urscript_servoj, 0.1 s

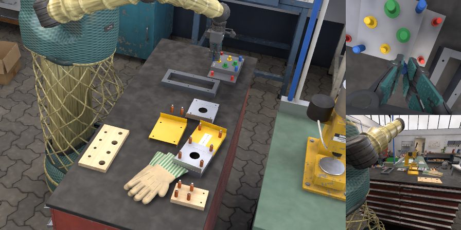R joints 118 -7 61 91 -59 -61 63, 622 290 98, 1 -1 -100, 33 -94 1, 10. Torso joints 714. Base. Camera 1539 -1368 1214, -44 65 -62, 79 60 7
servoj([2.0562, -0.1176, 1.0656, 1.5913, -1.0369, -1.0713, 1.1071])
rq_move(231)
set_torso([0.714])
set_base([0.000, 0.000, 0.0000])

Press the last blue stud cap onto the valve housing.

servoj([2.0535, -0.1192, 1.0619, 1.5907, -1.0385, -1.0675, 1.1072])
rq_move(255)
set_base([0.000, 0.000, 0.0003])
